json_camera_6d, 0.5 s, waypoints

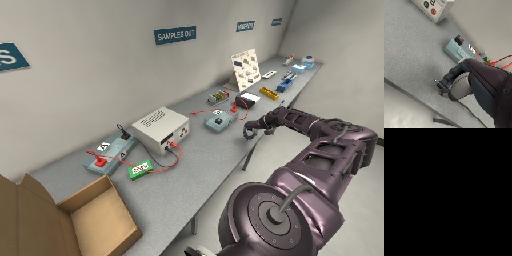R 293 45 726, 0 76 65, -71 -46 54, 8, tips 13 21 104, 20 43 105, 6 41 105, -8 35 47, -18 35 43. Base. Head -50 40. Camera 543, 0 -76 -65
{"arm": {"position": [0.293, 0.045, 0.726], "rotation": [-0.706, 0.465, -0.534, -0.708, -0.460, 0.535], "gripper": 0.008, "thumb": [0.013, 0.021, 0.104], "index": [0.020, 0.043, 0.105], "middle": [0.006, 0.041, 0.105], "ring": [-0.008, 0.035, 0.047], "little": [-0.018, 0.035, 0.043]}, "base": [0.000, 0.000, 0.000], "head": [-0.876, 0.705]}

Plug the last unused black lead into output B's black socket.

{"arm": {"position": [0.293, 0.030, 0.713], "rotation": [-0.704, 0.461, -0.541, -0.711, -0.455, 0.537], "gripper": 0.000, "thumb": [0.014, 0.035, 0.102], "index": [0.018, 0.038, 0.103], "middle": [0.004, 0.036, 0.102], "ring": [-0.008, 0.035, 0.047], "little": [-0.018, 0.035, 0.043]}, "base": [0.000, 0.000, 0.000], "head": [-0.876, 0.705]}
